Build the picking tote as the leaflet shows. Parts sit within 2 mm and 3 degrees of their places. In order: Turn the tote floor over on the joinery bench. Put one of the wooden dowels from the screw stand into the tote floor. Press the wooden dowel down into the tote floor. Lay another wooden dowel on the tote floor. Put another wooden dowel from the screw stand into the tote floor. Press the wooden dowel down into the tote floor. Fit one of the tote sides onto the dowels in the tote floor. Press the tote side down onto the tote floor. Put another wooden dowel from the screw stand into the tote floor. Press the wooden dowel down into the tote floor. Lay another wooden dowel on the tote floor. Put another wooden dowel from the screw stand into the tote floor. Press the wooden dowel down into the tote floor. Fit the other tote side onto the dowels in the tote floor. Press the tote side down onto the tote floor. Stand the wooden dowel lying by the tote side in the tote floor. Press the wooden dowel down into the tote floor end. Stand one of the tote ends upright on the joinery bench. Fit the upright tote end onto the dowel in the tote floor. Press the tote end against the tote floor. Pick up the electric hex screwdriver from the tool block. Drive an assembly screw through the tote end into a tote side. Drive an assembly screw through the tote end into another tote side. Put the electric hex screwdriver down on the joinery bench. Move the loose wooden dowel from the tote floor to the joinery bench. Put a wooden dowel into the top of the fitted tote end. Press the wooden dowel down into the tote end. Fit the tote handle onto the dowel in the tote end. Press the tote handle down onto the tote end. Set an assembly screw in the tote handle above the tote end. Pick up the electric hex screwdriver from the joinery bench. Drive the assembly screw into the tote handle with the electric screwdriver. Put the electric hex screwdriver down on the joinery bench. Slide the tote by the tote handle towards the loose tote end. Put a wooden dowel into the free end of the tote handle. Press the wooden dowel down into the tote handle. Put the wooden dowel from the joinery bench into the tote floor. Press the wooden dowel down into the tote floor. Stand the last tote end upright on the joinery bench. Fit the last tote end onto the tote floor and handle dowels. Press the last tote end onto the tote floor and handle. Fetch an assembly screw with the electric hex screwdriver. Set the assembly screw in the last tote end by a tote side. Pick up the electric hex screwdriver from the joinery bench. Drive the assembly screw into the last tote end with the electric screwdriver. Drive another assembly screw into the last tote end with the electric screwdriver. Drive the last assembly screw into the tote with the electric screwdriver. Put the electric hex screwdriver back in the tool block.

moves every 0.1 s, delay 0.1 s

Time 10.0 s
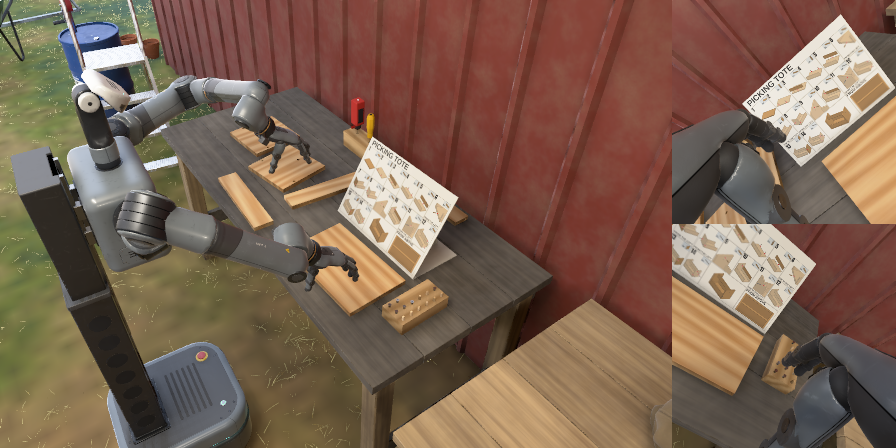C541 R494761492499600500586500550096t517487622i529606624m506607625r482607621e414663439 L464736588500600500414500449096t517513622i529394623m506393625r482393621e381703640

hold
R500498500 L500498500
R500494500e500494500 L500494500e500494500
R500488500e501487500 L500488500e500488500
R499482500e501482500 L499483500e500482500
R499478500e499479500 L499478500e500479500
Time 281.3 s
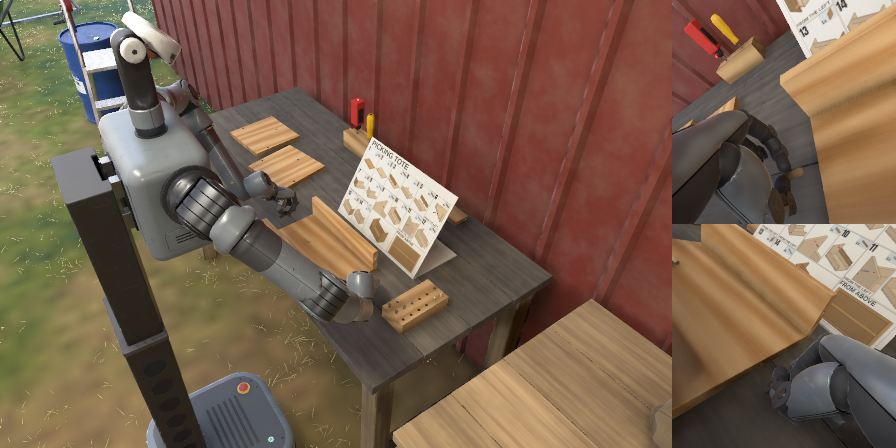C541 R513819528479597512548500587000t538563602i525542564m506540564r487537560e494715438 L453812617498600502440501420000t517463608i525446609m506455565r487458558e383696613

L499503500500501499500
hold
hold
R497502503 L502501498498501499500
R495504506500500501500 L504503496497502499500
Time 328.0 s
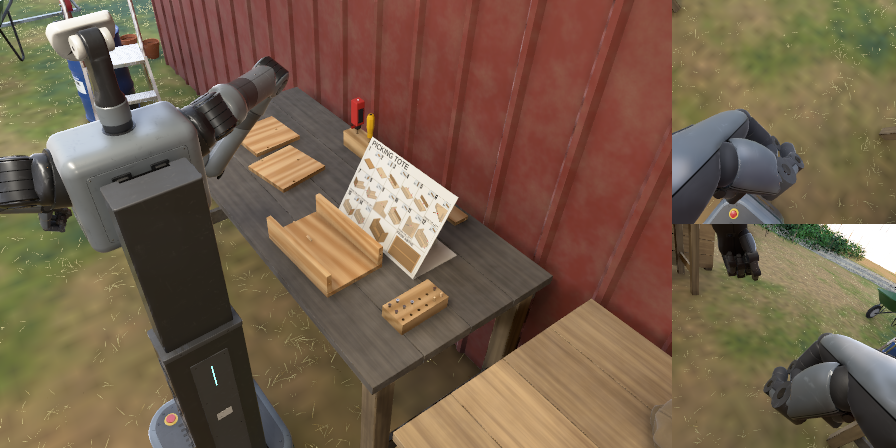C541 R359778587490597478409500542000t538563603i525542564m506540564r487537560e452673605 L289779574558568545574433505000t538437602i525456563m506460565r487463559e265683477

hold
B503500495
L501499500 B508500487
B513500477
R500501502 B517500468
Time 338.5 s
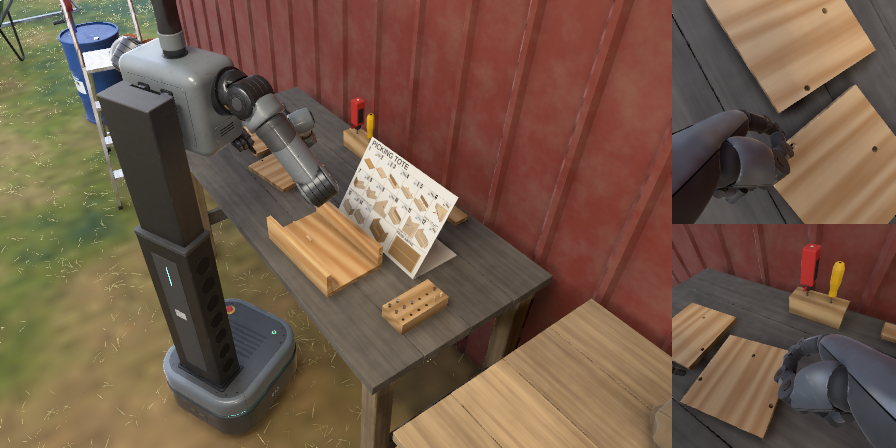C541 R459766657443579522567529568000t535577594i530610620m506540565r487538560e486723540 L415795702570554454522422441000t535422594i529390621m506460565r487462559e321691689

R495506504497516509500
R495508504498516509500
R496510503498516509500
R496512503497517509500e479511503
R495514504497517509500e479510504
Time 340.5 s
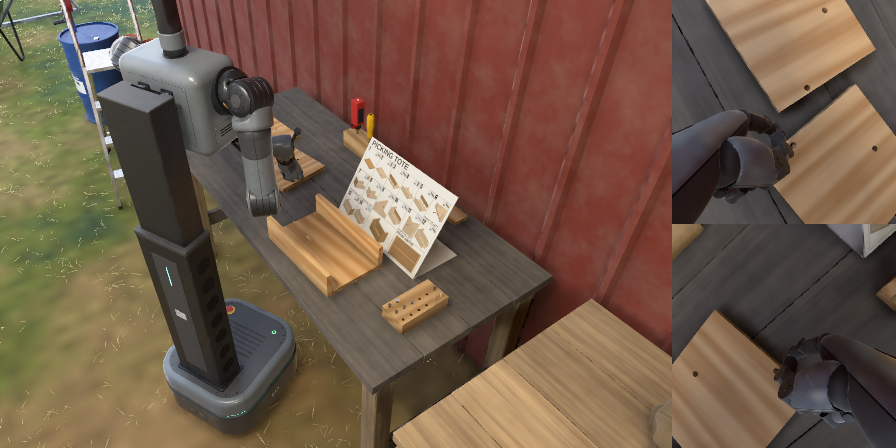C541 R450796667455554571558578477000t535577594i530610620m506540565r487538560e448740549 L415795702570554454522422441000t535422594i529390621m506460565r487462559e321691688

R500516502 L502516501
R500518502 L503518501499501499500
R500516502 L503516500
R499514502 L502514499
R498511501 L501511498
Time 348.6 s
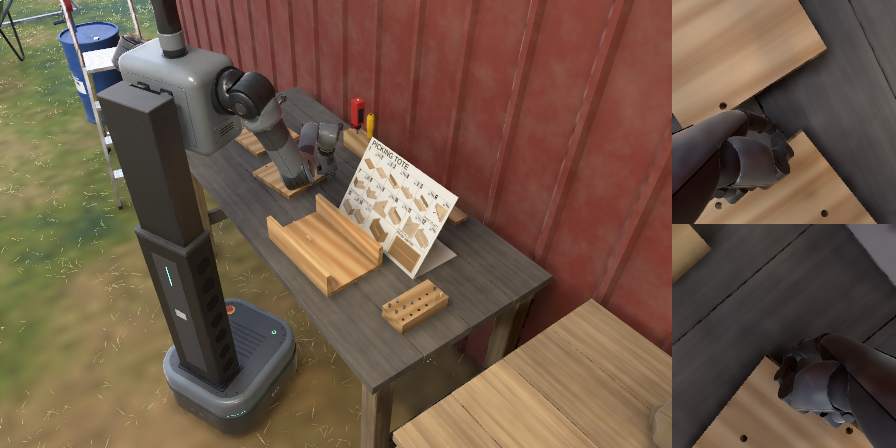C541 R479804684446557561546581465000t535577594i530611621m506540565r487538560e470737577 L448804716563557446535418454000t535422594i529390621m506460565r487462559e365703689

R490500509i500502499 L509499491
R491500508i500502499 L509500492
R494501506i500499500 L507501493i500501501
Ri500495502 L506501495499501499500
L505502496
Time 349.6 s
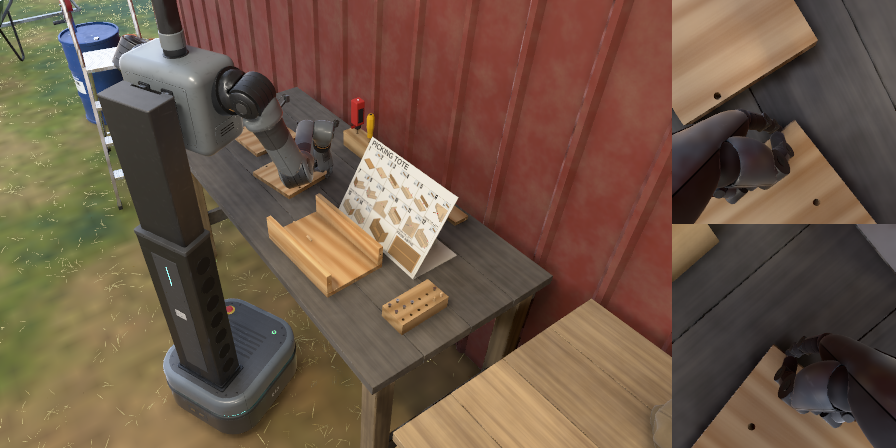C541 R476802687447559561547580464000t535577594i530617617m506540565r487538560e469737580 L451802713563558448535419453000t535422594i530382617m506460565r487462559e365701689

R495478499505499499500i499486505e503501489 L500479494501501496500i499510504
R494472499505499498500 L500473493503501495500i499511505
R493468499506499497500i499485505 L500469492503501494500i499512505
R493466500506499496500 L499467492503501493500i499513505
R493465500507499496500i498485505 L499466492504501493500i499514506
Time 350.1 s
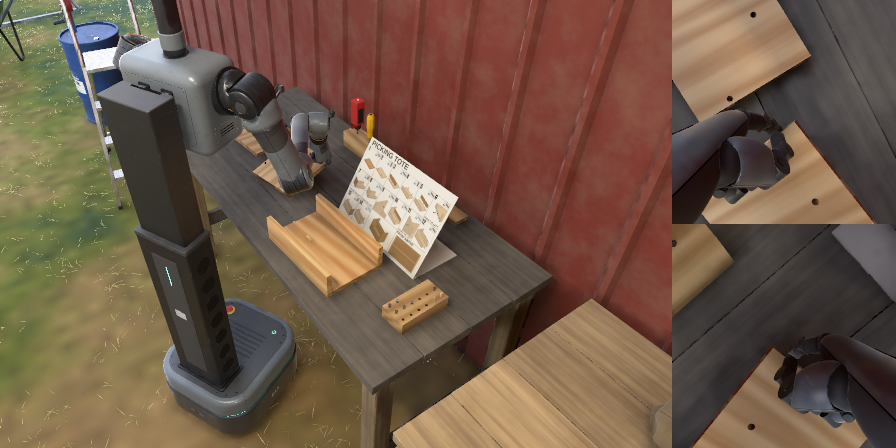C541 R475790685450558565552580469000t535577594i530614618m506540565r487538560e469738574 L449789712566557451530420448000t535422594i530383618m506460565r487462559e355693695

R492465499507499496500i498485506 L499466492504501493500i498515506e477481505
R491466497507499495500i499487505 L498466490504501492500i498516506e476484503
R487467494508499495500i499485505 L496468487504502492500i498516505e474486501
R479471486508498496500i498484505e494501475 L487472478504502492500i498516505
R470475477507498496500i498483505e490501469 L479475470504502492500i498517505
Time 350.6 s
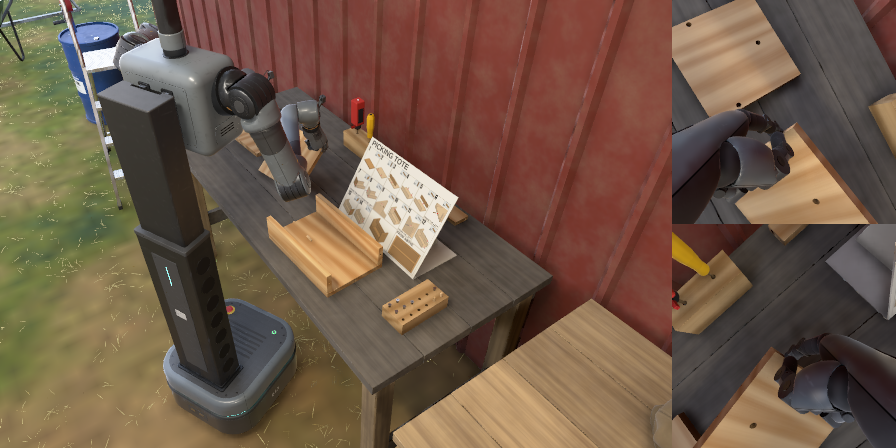C541 R472772682457556571561576477000t535577594i530613619m506540565r487538560e467738566 L445772709572555457523424440000t535422594i530387620m506460565r487462559e341683697

R467478473506498498500i498483505e486500468 L474479466502502493500i498518505
R468482472504498500500i498483505e486499470 L473482466
R470487473i498483505e487497472 L474487468i498517504
R472492474e488496473 L476493471498502498500
R474496476e488495473 L477497473
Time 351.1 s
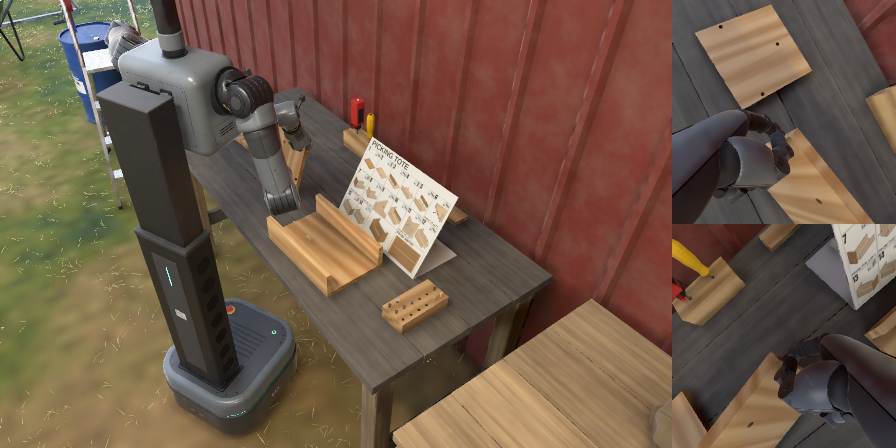C541 R458763666459554573564574481000t535577594i529608621m506540565r487538560e461738550 L429763695575554460519426436000t535422594i529393621m506460565r487462559e320678691

R475499478e489494476 L479499475i499514503
R477500482i499490503e491494479 L482500477
R480501485e492494483 L486501480i499510502
R488501492 L494501487i499507502
L500500494i499506502
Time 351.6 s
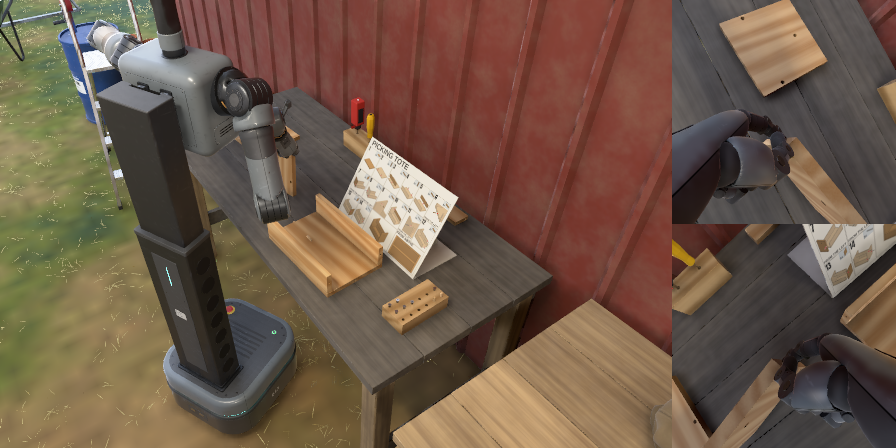C541 R448762655459554573564574481000t535577594i529605623m506540565r487538560e456735537 L418762685575553460519426436000t535422594i529399622m506460565r487462559e309676685

R498501502i499492502 Li500504502
hold
Ri499494502 L503501497i500504501
Li500503501
Ri500495501 Li500502501
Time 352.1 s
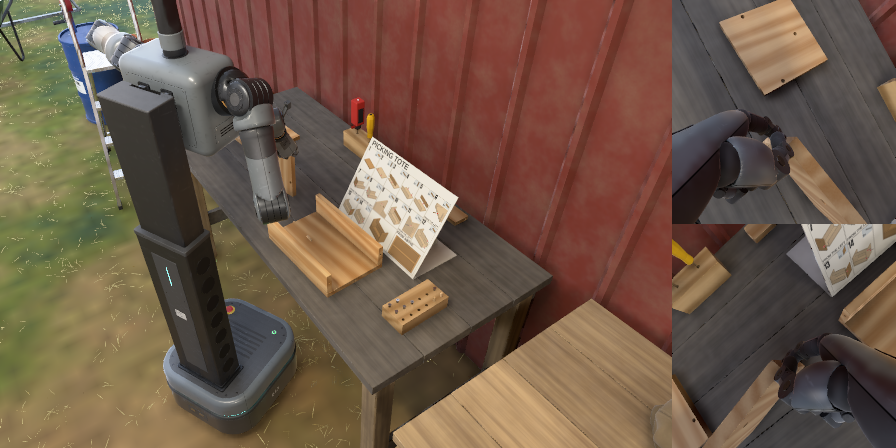C541 R448762654458554573564575482000t535577594i529605623m506540565r487538560e455734536 L418762685575553460518425436000t535422594i529396623m506460565r487462559e308676685

R499501502 L502500499i500501501
R500501501i500496501 L501500500i500501501
R500501500i500499500 L500500501
R501500499 L499500501
R503500497i500501500 L497500504i500502500
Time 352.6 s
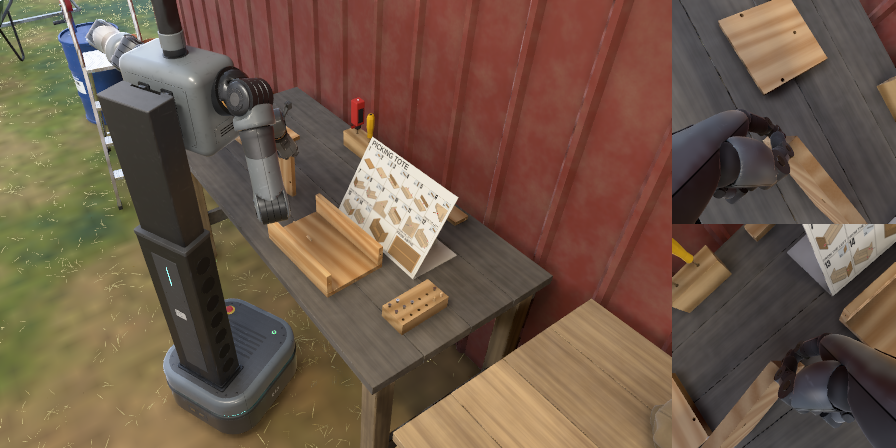C541 R448762654457553573564575482000t535577594i529604623m506540565r487538560e456734536 L418762685575552459517425436000t535422594i529394623m506460565r487462559e308675685

R506500494i500501500 L494500506i500501500
R509499491500500500500i501505499 L492499509i500496498
R510497489i501505498 L491497510i501495498
R510489490 L490489510
R508481491 L491481508i500498499
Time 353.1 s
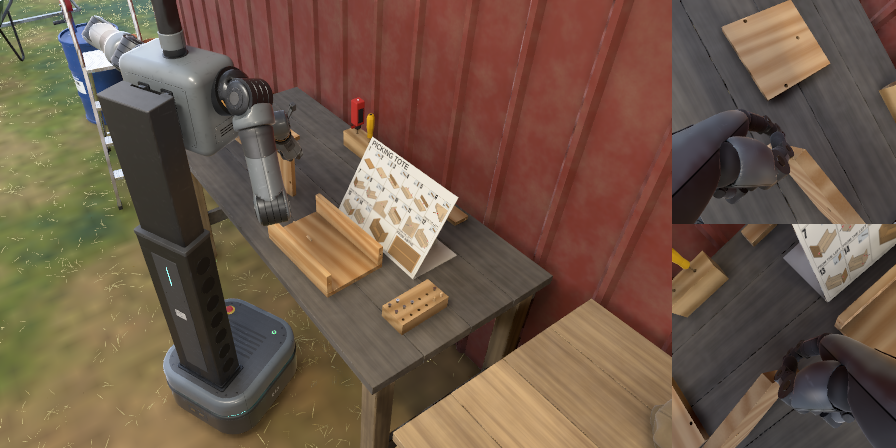C541 R452761650457553573563575483000t535577594i529609621m506540565r487538560e456732531 L414761689575552458517424437000t535422594i529392621m506460565r487462559e306672684

R507478493e484501498 L492478507
R505483495e451508505 L493477507
R502492497e456507506 L494480506
Re482502503 L496489503
hold
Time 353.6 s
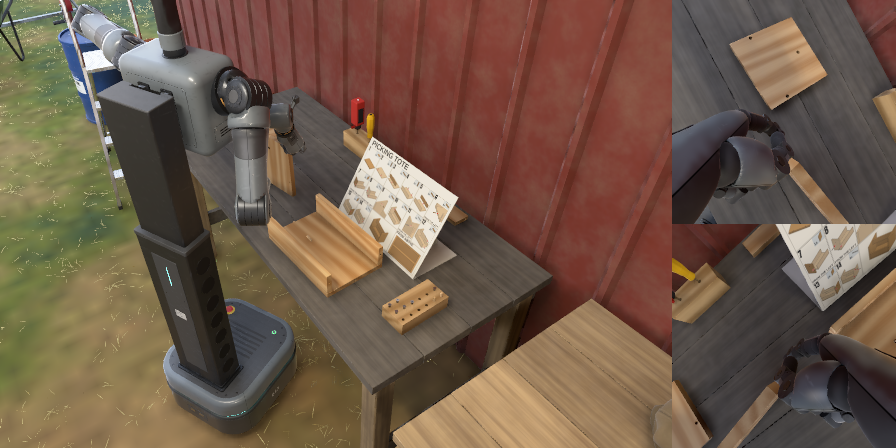C541 R455753647457553573563575483000t535577594i530610621m506540565r487538560e443733531 L410750692575552458517425437000t535422594i529390620m506460565r487462559e302662680

hold
hold
L500500500
hold
Re494501501
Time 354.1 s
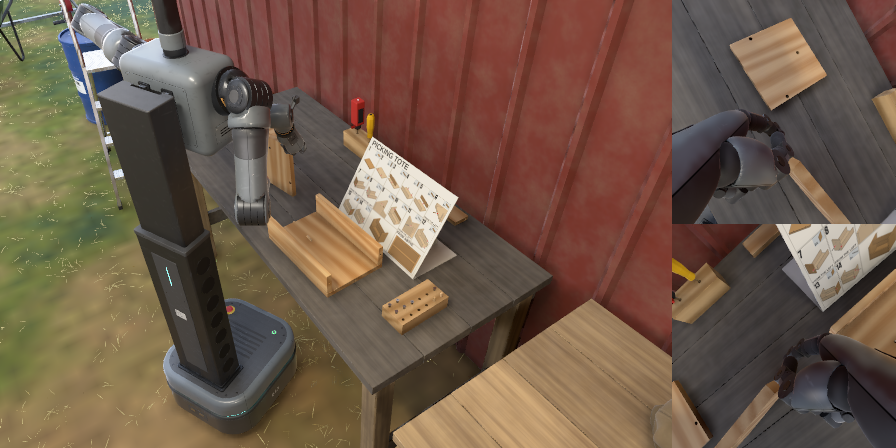C541 R455753647457553573563575483000t535577594i530610621m506540565r487538560e443733531 L410750692575552458517425437000t535422594i529390620m506460565r487462559e302661680

R499499500
hold
hold
hold
hold
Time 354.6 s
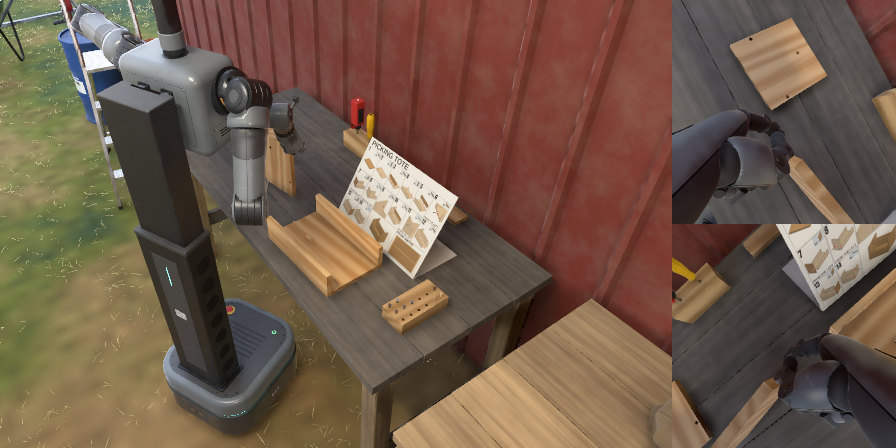C541 R455753647457553573563575483000t535577594i530610621m506540565r487538560e441733532 L410750692575552458517425437000t535422594i529390620m506460565r487462559e302661680

hold
hold
hold
hold
L492495509505504504500
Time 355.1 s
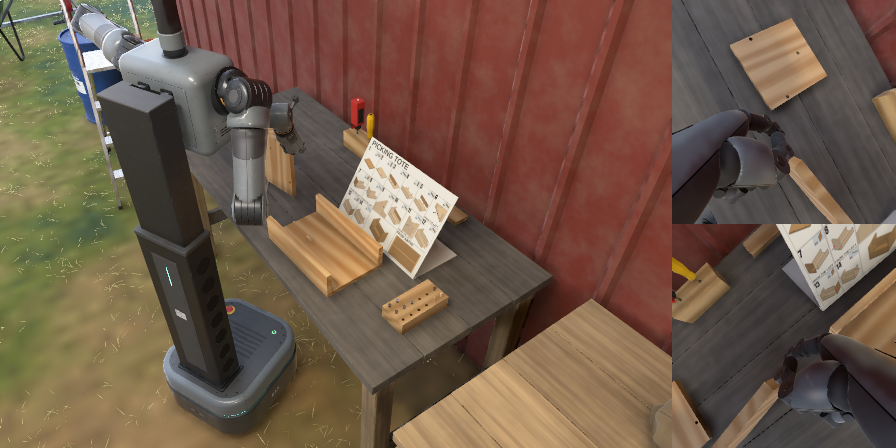C541 R455753647457553573563575483000t535577594i530610621m506540565r487538560e441733532 L410750693575552458517425437000t535422594i529390620m506460565r487462559e302661680

L485490519510509508500
L482489522512511509500
L482490521512511509500
L482490522513511509500
L482491522512511509500
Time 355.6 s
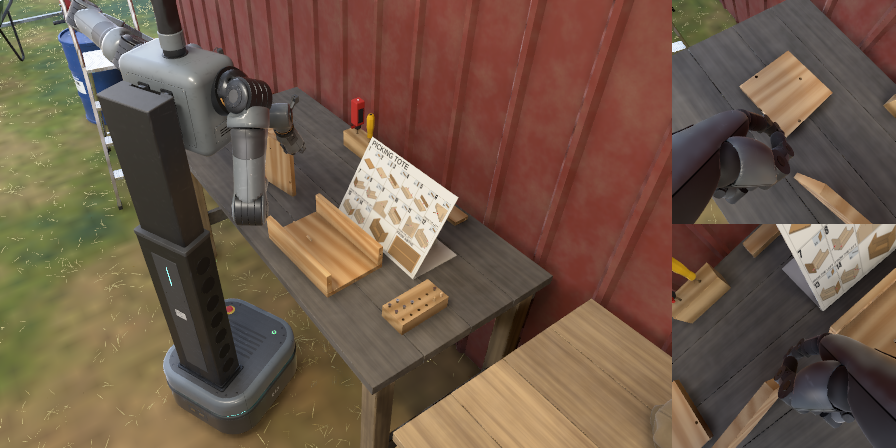C541 R455753647457553573563575483000t535577594i530610621m506540565r487538560e441733532 L401746702559570459515441421000t535422594i530390620m506460565r487462559e300656677

L483494521512511509500
L482497521512511510500
L482500521513511510500
L483503521513511509500
L482507520512511509500
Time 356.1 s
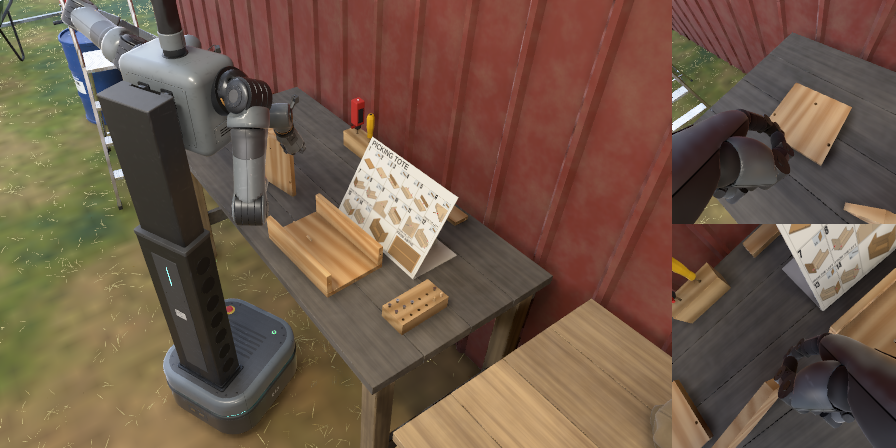C541 R455753647457553573563575483000t535577594i530610621m506540565r487538560e441733532 L390745714536587467505463407000t535422594i530390620m506460565r487462559e299653675

L482510520512511509500
L482514520512511509500
L483517520512511509500
L483518520512511509500
L482518520513511509500e503506504
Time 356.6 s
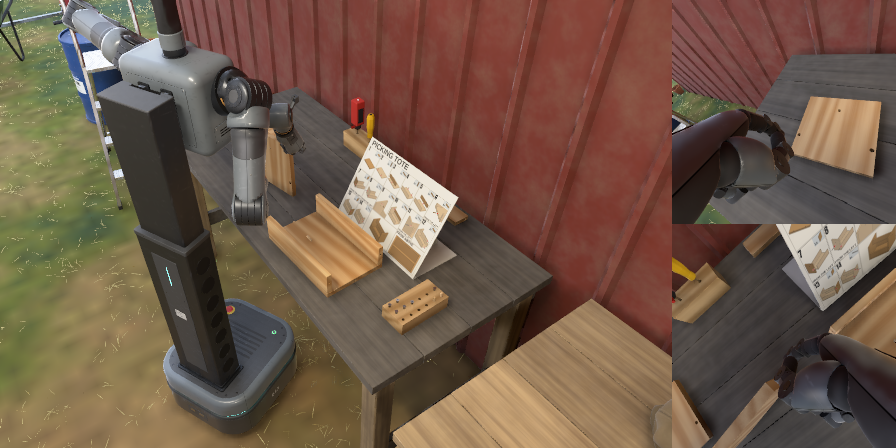C541 R455753647457553573563575483000t535577594i530610621m506540565r487538560e441733532 L380752726515597483489484402000t535422594i530390620m506460565r487462559e299655676

L481519520513511509500
L484518518512510508500
L489512511507506505500
hold
hold
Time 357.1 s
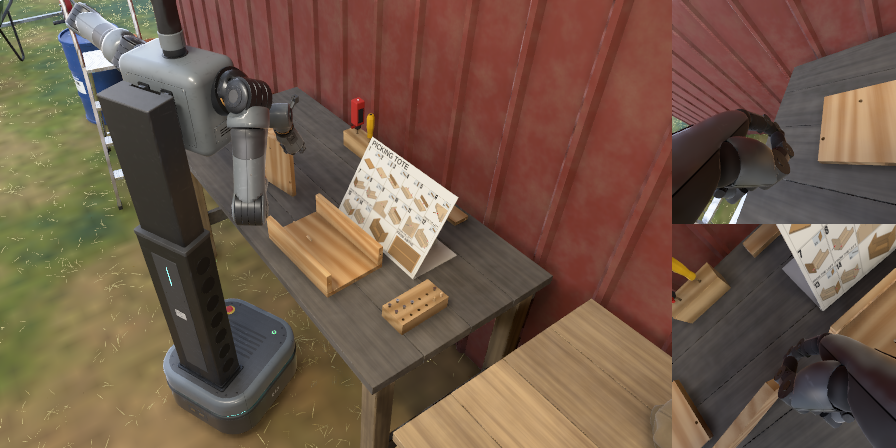C541 R455753648457553573563575483000t535577594i530610621m506540565r487538560e441733532 L371760735500600500474500403000t535422594i530390620m506460565r487462559e300659678

hold
hold
hold
L500499500
hold
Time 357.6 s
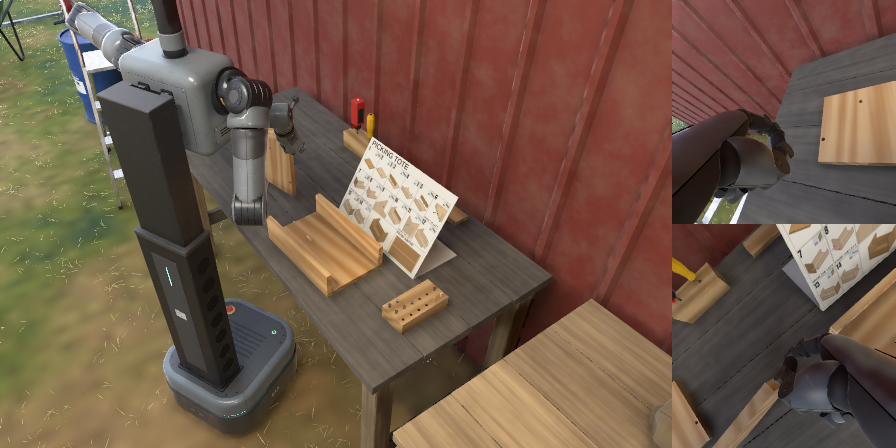C541 R455753647457553573563575483000t535577594i530610621m506540565r487538560e441733532 L371760735500600500474500403000t535422594i530390620m506460565r487462559e300659677

hold
hold
B498500497
B494500487
B488500472
L501499498 B481501456
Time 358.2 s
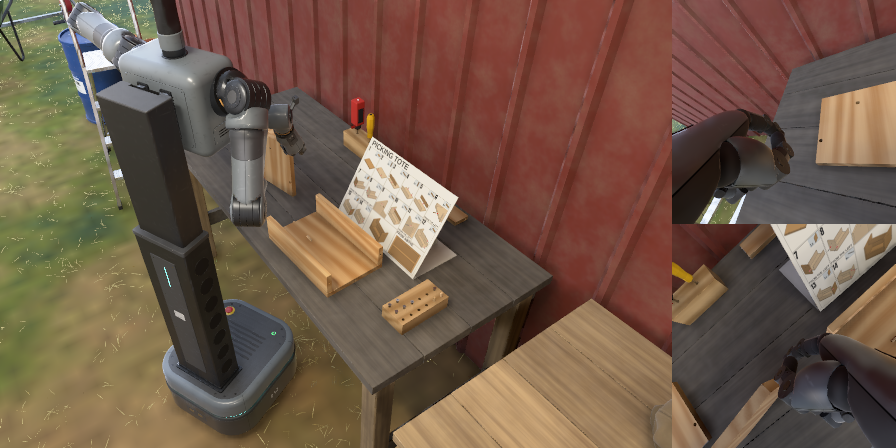C541 R455753645459553574563575481000t535577594i530610621m506540565r487538560e440733530 L374760734500600499472499404000t535422594i530390620m506460565r487462559e300659677

R500500497 B475501444
R500499496e495499500 B471502436
R500499497 B468502431
L500500500 B467502427
B467502427
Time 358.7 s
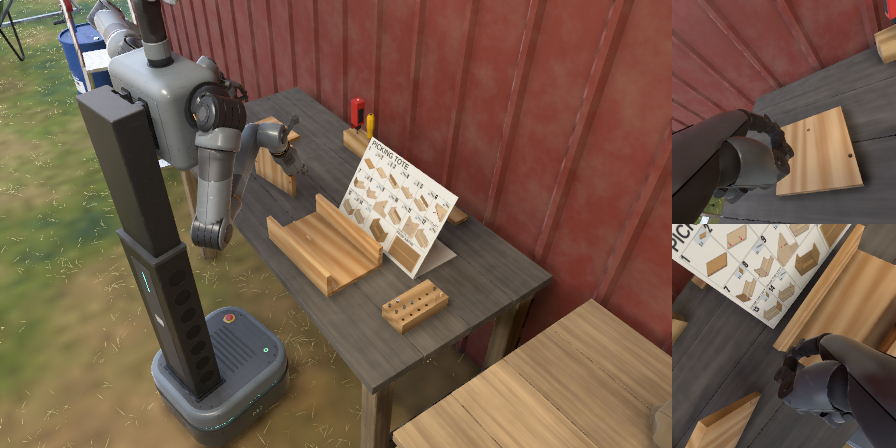C541 R460753615477553582557575468000t535577594i530610621m506540565r487538560e419733509 L401760721500600500451500413000t535422594i530390620m506460565r487462559e315659683

B468502429
B471502436
B475502446
L499500501 B480501457
B486501471
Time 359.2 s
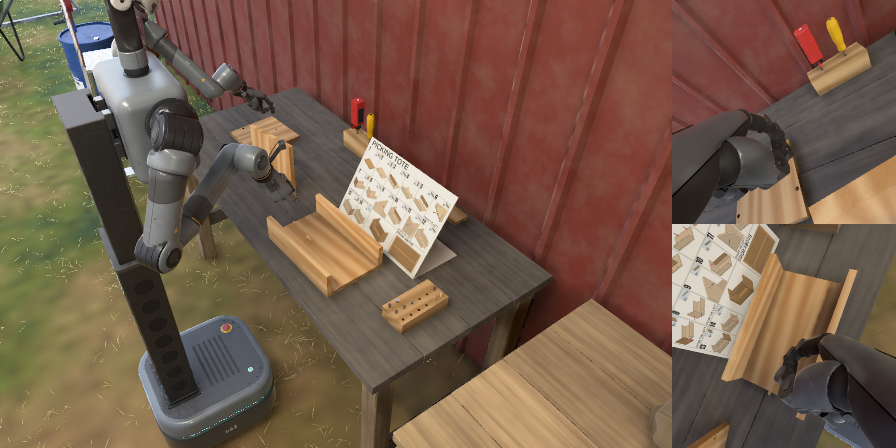C541 R456753583497553585547575455000t535577594i530610621m506540565r487538560e390733490 L425760700500600500431500427000t535422594i530390620m506460565r487462559e334659685

R501501503 B493501485
R501501503 L500501502
hold
hold
hold
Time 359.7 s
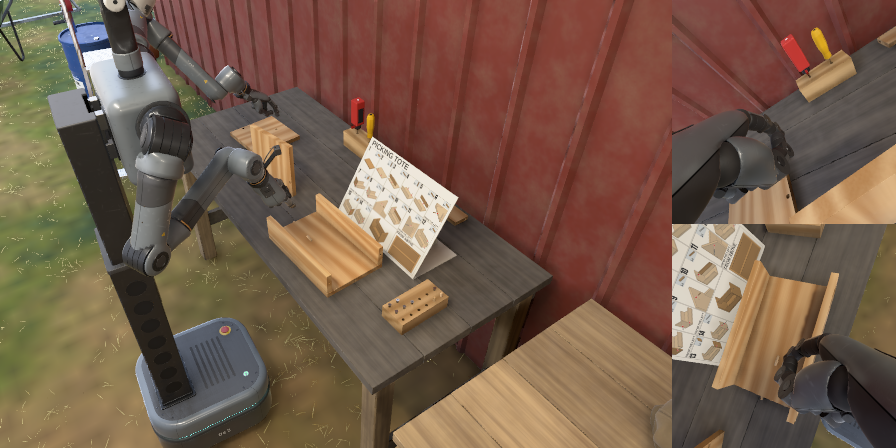C541 R455753579501553585546575453000t535577594i530610621m506540565r487538560e383733487 L428760697500600500429500430000t535422594i530390620m506460565r487462559e337659684

hold
L499494499 B500500500
L500489500
L501492500
L500497500
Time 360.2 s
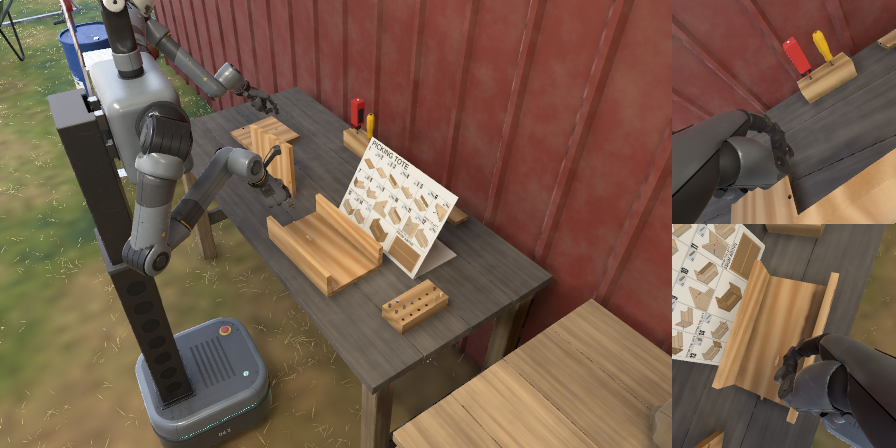C541 R455753579501553585546575453000t535577594i530610621m506540565r487538560e383733488 L428757697500600500429500430000t535422594i530390620m506460565r487462559e336658684

hold
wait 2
Lt500507508i500500501m500501504r500500501
Lt497528523i500501502m500501522r501503514
Lt490562531i500503503m500473552r500490545
Lt486571521i500504502m500440553r497453559
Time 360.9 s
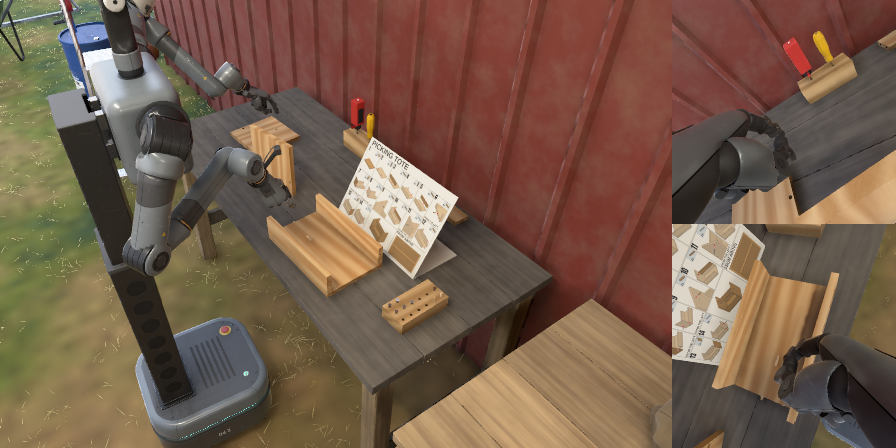C541 R455753579501553585546575453000t535577594i530610621m506540565r487538560e383733487 L428757697500600500429500430000t535431604i530390621m506462572r487464563e336658684

L500500500t485562504m500442533r495436545
Lt490537496m500462508r495442516
Lm500481500r498473500
Lr499487497
hold
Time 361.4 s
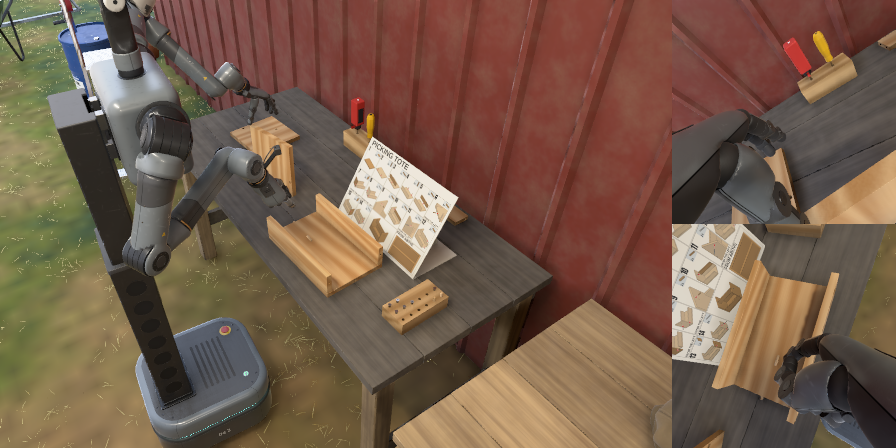C541 R455753579501553585546575453000t535577594i530610621m506540565r487538560e383733487 L428757697500600500429500430096t518512622i529393623m506399625r483398623e336658684

hold
Rt500493508i500500501m500499504r500500501
Rt497471524i500498502m500499522r501497514
Rt490441530i500497502m500527551r500510545
Rt486426520i500496502m500560553r497547559
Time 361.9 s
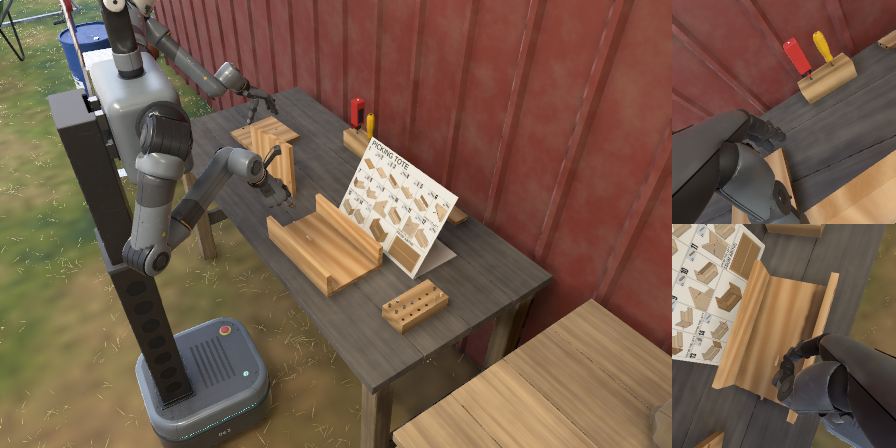C541 R455753579501553585546575453000t535569604i530610621m506538572r487536563e383733487 L428757697500600500429500430096t517513622i529393623m506393625r482393621e336658684

Rt485437504m500558534r495564545
Rm500538508r495558516
Rm500519499r498527500
Rm500510499r499513497
hold
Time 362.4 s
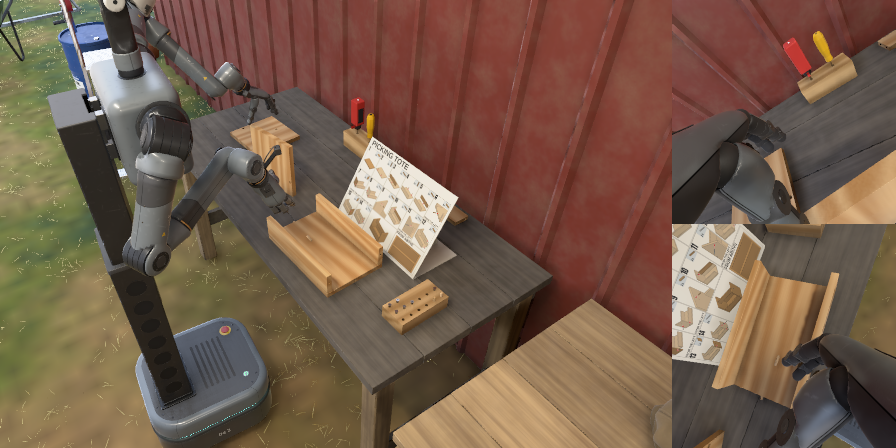C541 R455753579501553585546575453096t517488622i529606623m506604624r482602622e383733487 L428757697500600500429500430096t517513622i529393623m506393625r482393621e336658684

hold
hold
hold
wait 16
R506499496499493496500t500510502i499493501m500497500r500497500e493501508 L507497484t500494502i500503501m500503500r500503500
R512497491498487493500t500515502i499487501m500491500r501491500e487502516 L514495468500499500500t500488502i499508502m500508500r501509500
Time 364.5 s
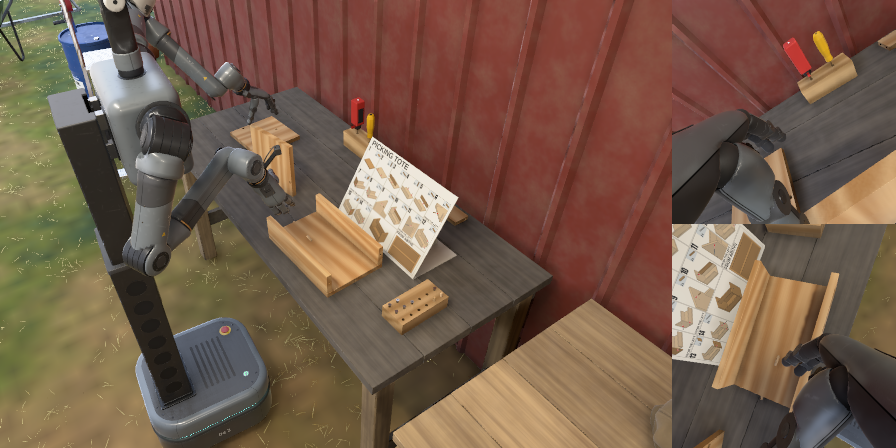C541 R455753579500553585547575453096t517488622i529606623m506607624r482607621e383733487 L428757697500600500429500430096t517513622i529393623m506393625r482393621e336658684

R515497488497485492500t500517501i499485500m500487500r501488500e488502518 L516494462t500486502i499512502m500511500r501512500
R515498489497484491500t500513500i499488500m500487500r501488500e494502515 L516494461i499513501m500511500r501512500
R514497490497484491500t499512500i499487500m500487500r501488500e501503509 L516494462501499500500i499510499m500511499r501512500
R514496490497484491500t499509500i499487500m500488500r501488500e509503500 L515495465i499508499m500512500r501512500
R514497490497484491500t500508500i499494500m500488500r501488500e515503491 L509497478t500511498i499509499m500512500r501512500
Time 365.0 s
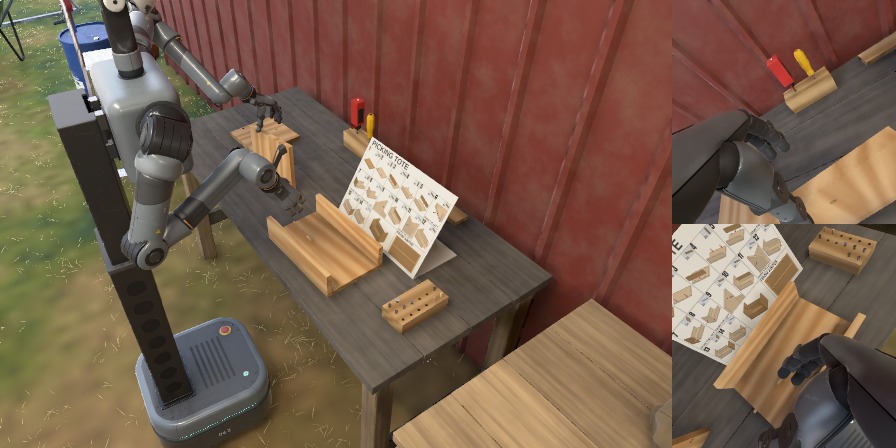C541 R463752574484558580570563468059t517510623i527583625m506588624r484589621e379734495 L437753676500600501430500429070t517497626i527411625m506410624r484411621e344661686

R515497490497485491500i500496500m500495500r501494500e519501486 L503499492t499508498i500501500m500501500r500505500
R514496490497485491500m500495500r500495500 Lt500488500i499508500m500503499r500503500
R513496490497485491500t500504500i500497500m500499500r500497500 Lt500499499i500503500m500503500r500502500
R513497490497485492500t501517497i499489499m500495499r500497500 Lt500498499i500505500m500505500r500503500
R514497490497485492500t500502500i500498500m500499500 Lt500497499i500502500m500504500
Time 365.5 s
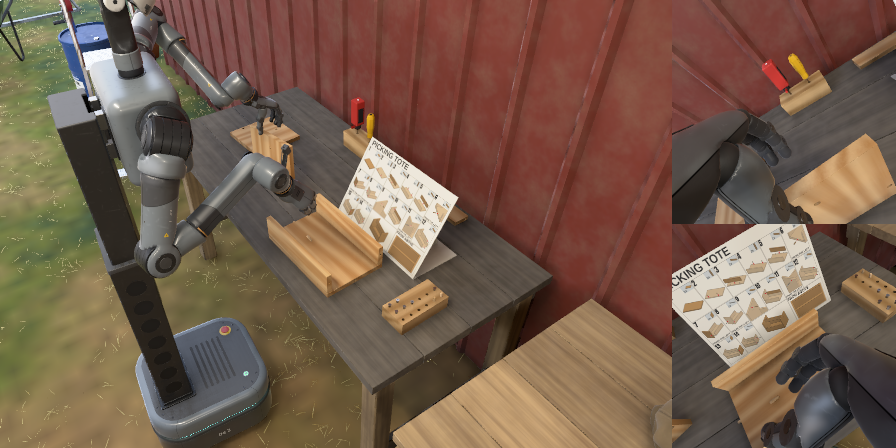C541 R470750568472566570587549488043t517518623i526576624m506579624r485578621e389735488 L439753672500600501430500429062t517498624i527420625m506418624r484420621e347663687

R515497490497484491500t500495500i500503500 Lt500489500m500503500
R514496491498484491500 Lt500488500i500501500
R513496491498485491500 Lt500487500i499508500m500504500
R513497490497485491500 Lt502468494i498519496m500510498
R513497490497484491500 Lt500498500i500499500m500499500
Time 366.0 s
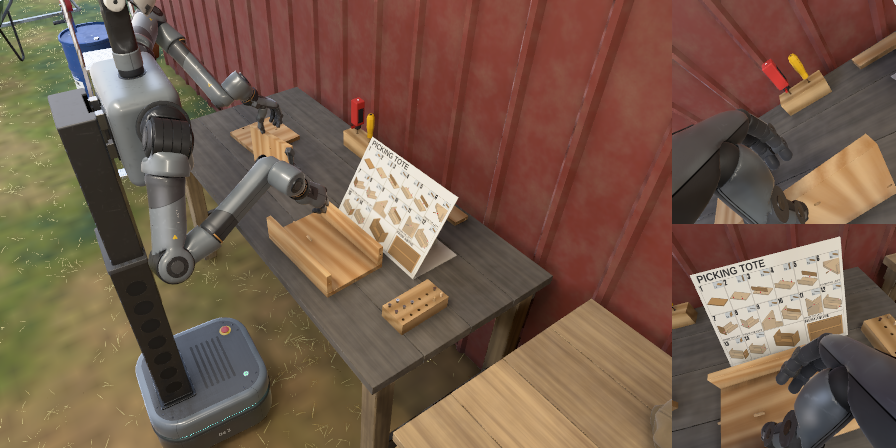C541 R477749562465574557593533513044t517517623i526577624m506577624r485577621e400733480 L439753672500600500430500429042t517483624i526426625m506424624r485422621e347663687

R513497491497485492500
R514496491497485492500
R513496491497484491500
R513497490497484491500
R512497490497485492500
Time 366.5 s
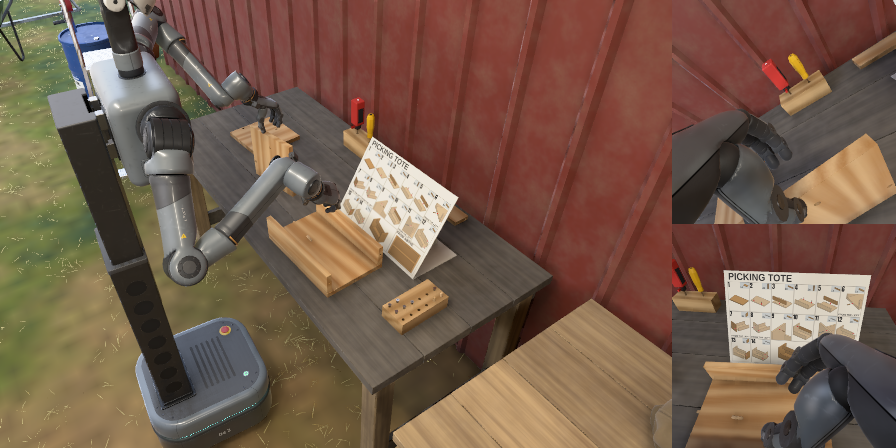C541 R484747557463583541589519540044t517516623i526577624m506577624r485577621e411729474 L439753672500600500430500429045t517484624i526423625m506422624r485422621e347663687

R512496491498485492500
R513496491498485491500
R513497491497485491500
R512497491497484491500
R512497491497484492500
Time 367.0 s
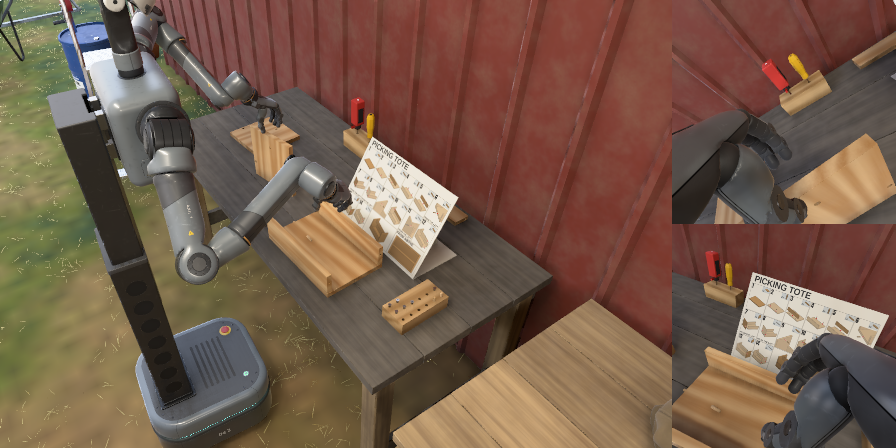C541 R492746551468591527576508564044t517516623i526577624m506577624r485577621e419724470 L439753672500600500430500429045t517484624i526423625m506422624r485422621e347663687

R512497490497485492500
R512497490497485491500
R512497490497484491500
R512497490497484491500
R512497491498485492500
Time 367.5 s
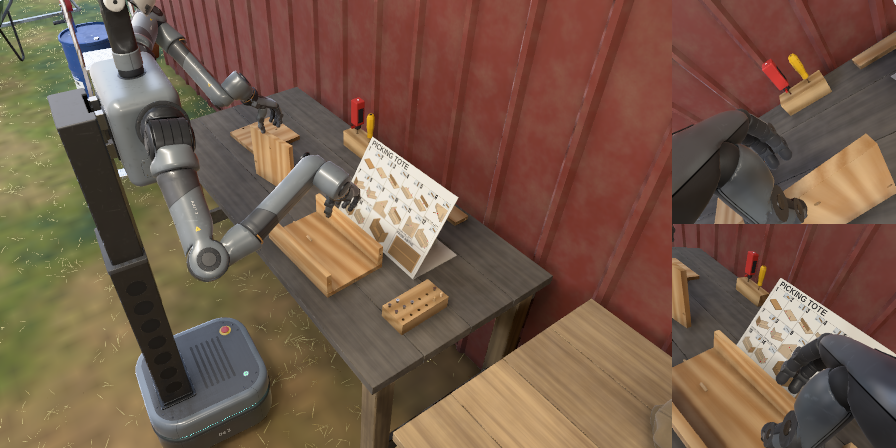C541 R499745545477596513554501584044t517516623i526577624m506577624r485577621e427719467 L439753672500600500430500429045t517484624i526423625m506422624r485422621e347663687

R512497491498485492500
R512497490497485491500
R511497490497484491500
R511497490497484491500
R512497490497485491500
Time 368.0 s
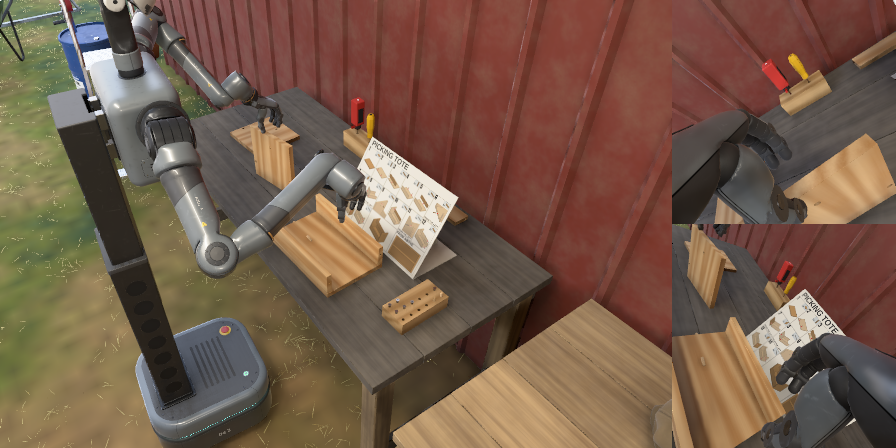C541 R506743540491600504527499596044t517516623i526577624m506577624r485577621e433715466 L439753672500600500430500429045t517484624i526423625m506422624r485422621e347663687

R511498491497486492500
R507499494498491495500
R502499498
hold
hold
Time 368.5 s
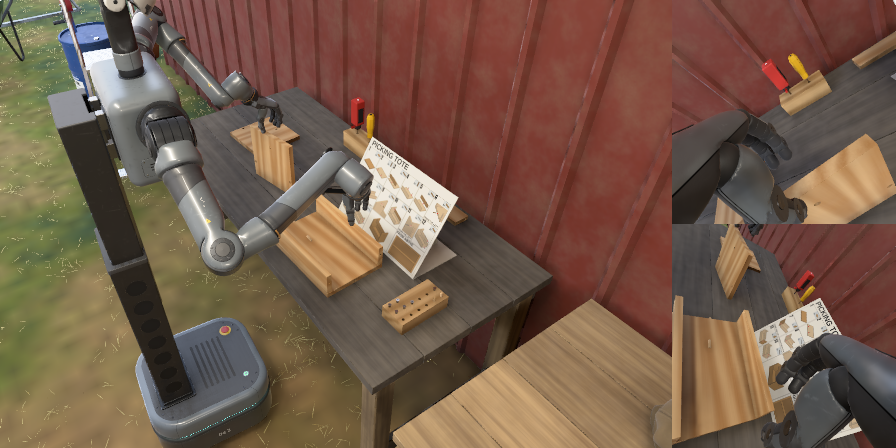C541 R510742536500600500510500599044t517516623i526577624m506577624r485577621e437712466 L439753672500600500430500429045t517484624i526423625m506422624r485422621e347663687

L500510500
L501520500499500500500
L500524500
L500522500
L500520500
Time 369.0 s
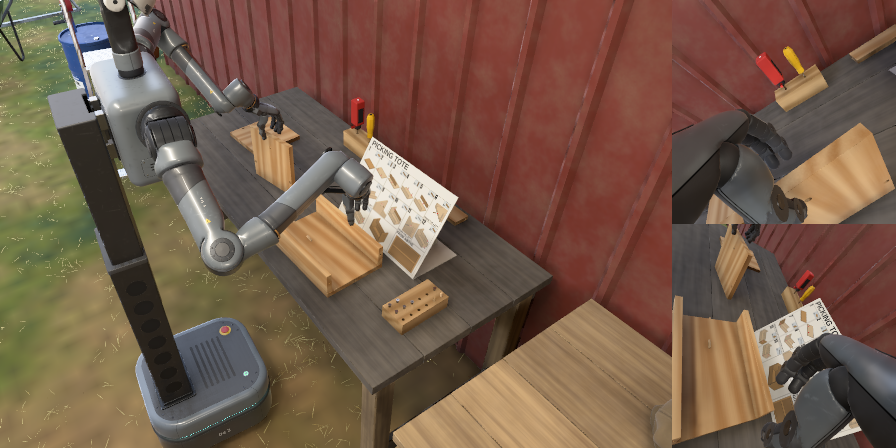C541 R510742537500600500511500599044t517516623i526577624m506577624r485577621e437712466 L439761672500600500430499429045t517484624i526423625m506422624r485422621e349667687

L500518500
L499511500
hold
L500500500
Lt500497500i500503500m500502500r500503500
Lt500495500i500505500m500504500r500505500
Lt500495500m500504500
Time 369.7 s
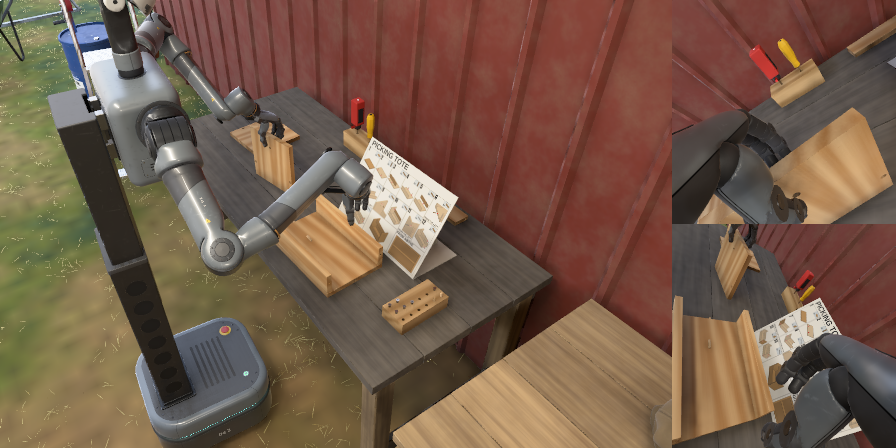C541 R510742536500600500511500599044t517516623i526577624m506577624r485577621e437712466 L439767672500600500430500429044t517484624i526423625m506422624r485422621e351672687

Lt500495500i500505500m500504500r500505500
Lt500496500i500505500m500504500r500505500
Lt500496500i500505500m500504500r500505500
Lt500496500i500505500m500504500r500505500
Lt500495500i500505500m500504500r500505500
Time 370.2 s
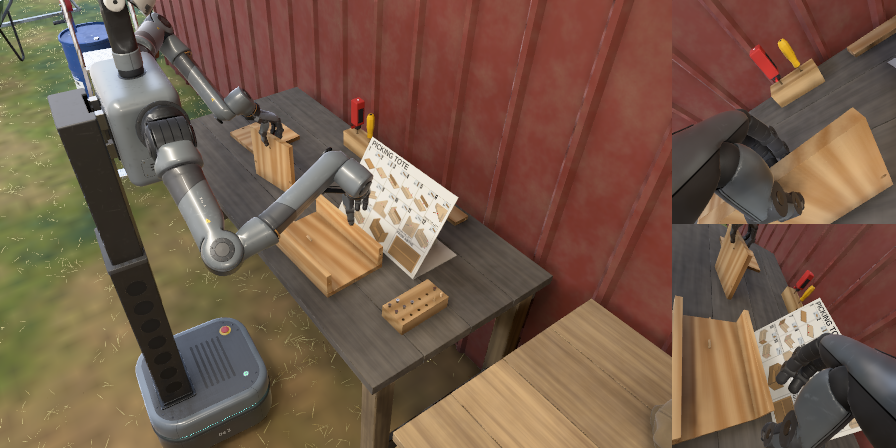C541 R510742537500600500511500599044t517516623i526577624m506577624r485577621e437712466 L439767672500600500430500429030t517477624i525431625m506429624r485430621e351672687

Lt500495500i500505500m500504500r500505500
Lt500495500i500505500m500504500r500505500
Lt500495500i500505500m500504500r500505500
Lt500495500i500505500m500504500r500505500
Lt500500499i500500499m500504501r500501500
